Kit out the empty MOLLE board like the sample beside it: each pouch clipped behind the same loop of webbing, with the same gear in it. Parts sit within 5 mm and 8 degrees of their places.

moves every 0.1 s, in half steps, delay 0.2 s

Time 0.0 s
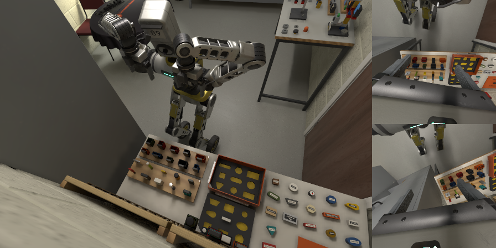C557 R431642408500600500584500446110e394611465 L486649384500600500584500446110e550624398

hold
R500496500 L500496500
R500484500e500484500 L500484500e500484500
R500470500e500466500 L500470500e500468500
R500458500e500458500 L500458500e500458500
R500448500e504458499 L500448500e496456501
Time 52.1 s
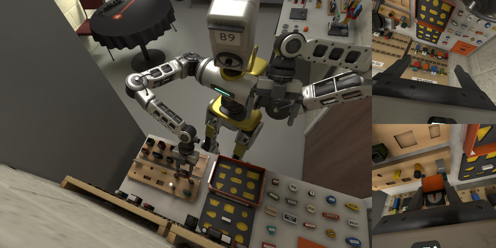C557 R469710310482587454593500463050e431633381 L549629326485585449596500472110e625601341

R446490415
R445496414
R447504413
R456510420
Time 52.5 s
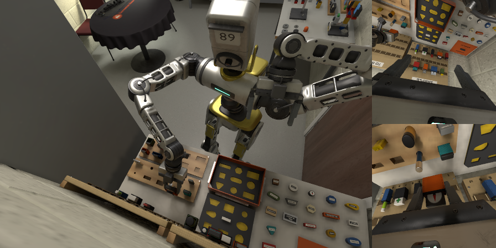C557 R457707291482587454593500463050e434635378 L549629326485585449596500472110e625601341

R468516435
R481514460500500500500
R494508483
hold
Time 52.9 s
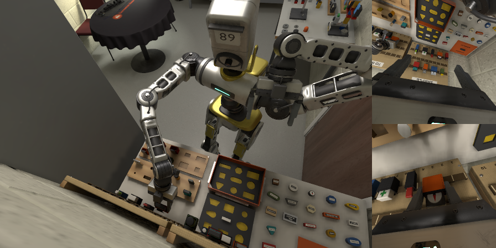C557 R448710275482587454593500463050e441644370 L549629326485585449596500472110e625601341

hold
hold
R497500492
R495504485
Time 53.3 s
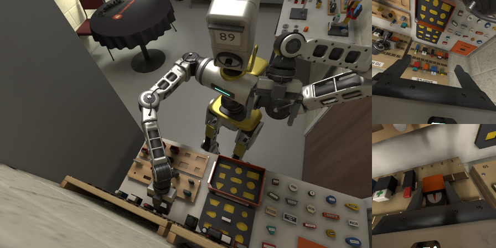C557 R447710274482587454593500463050e442646368 L549629326485585449596500472110e625601341

R498512488
R499522496
R499536498
R500544500
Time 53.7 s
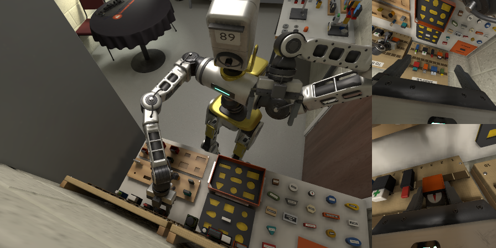C557 R447711272482587454593500463050e444647367 L549629327485585449596500472110e625601341

R501540502
R501532502
R501516502
R501506502
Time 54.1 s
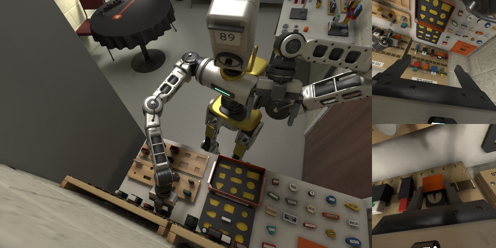C557 R447720273482587454593500463050e445652366 L549629326485585449596500472110e625601341

hold
hold
R501504502502498499514
R501500504
R505492515
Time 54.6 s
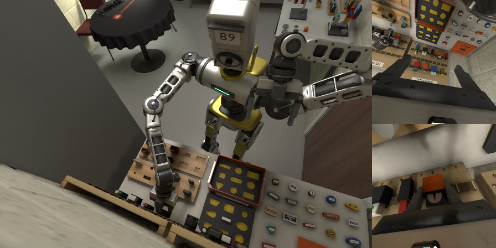C557 R447721272482586453593500464050e445652366 L549629326485585449596500472110e625601341

R512482532
R516472556
R520466578502500499472
R521470592508502497500
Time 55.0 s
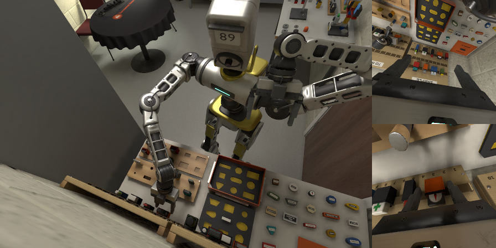C557 R449718278482587453593500464064e442649369 L549629326485585449596500472110e625601341

R520484595515502495500
R513520576516500492500
R508554552516500492500e489512510
R506558530511500496500
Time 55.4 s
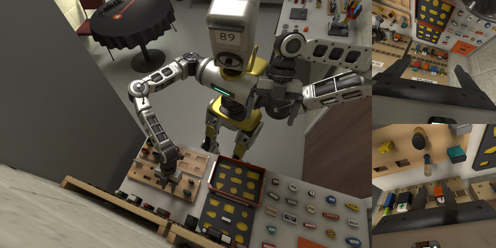C557 R453714297484590459593500464036e432639379 L549629326485585449596500472110e625601341

R503540509
R501520502
hold
R500500500
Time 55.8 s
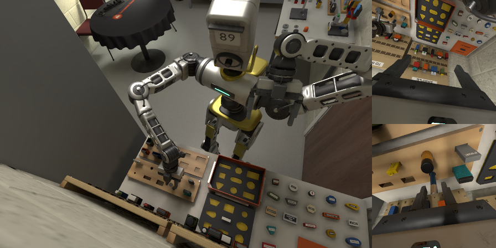C557 R454724303486593465593500464036e430643380 L549629326485585449596500472110e625601341

hold
R500500500502500499475
hold
hold
hold
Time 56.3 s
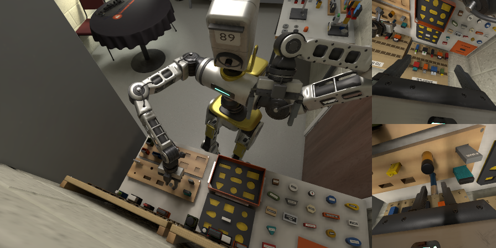C557 R454724303487593465593500464022e431643380 L549629326485585449596500472110e625601341

R500496500
R500474500
R500446500
R498418501
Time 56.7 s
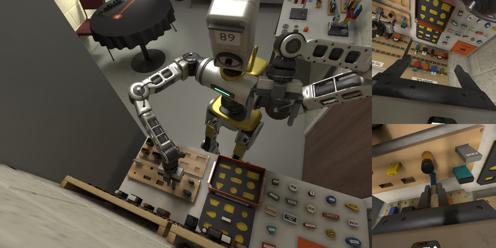C557 R454724303487593466593500464017e431643380 L549629326485585449596500472110e625601341

R496404508
R489416534
R480438563
R473470584
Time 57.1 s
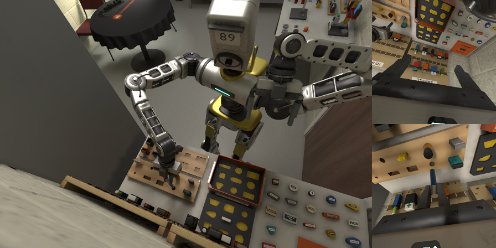C557 R453705304487593465593500464017e429635383 L549629326485585449596500472110e625601341

R469498596
R469510601e463494592
R469512601e467500597
R469512601e473506601
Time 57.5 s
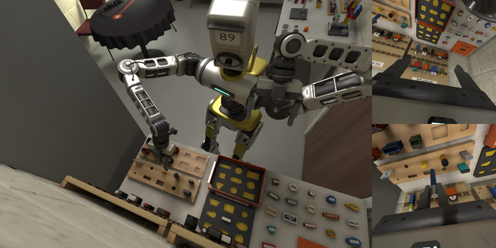C557 R447700323487593465593500464017e421629400 L549629326485585449596500472110e625601341

R468512599e480514603
R468512599e487518611
R467512597
R476514579
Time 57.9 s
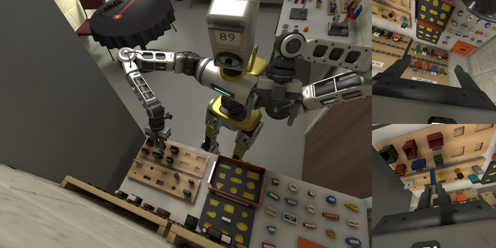C557 R440703346487593465593500464017e415630423 L549629326485585449596500472110e625601341

R483514557
R489510529
R496502508
hold
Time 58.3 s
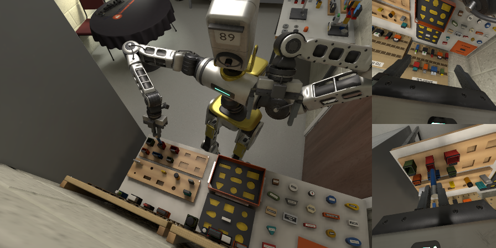C557 R435705361487593465593500464017e415636444 L549629326485585449596500472110e625601341

hold
R500512500
R501526502
R500542500e494528494
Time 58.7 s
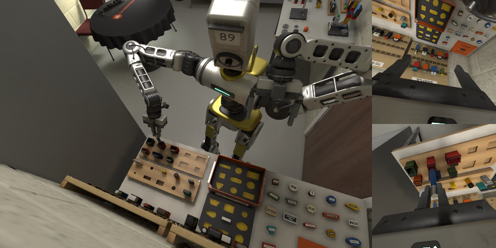C557 R435706362487593466593500464017e415637445 L549629326485585449596500472110e625601341

R500552500
R500558500
R500554500
R500538500
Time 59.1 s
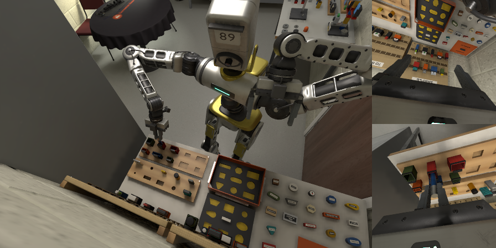C557 R435716362487593466593500464017e414642444 L549629326485585449596500472110e625601341

R500522500
R500510500
hold
hold
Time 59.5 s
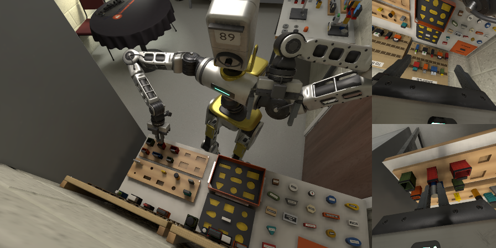C557 R435723362487593466593500464017e413645441 L549629326485585449596500472110e625601341

R500502500498498501523
R500504500
R500508500496500501500
R499512498492502503500
R499528498485500505500e502534518 Le498500501
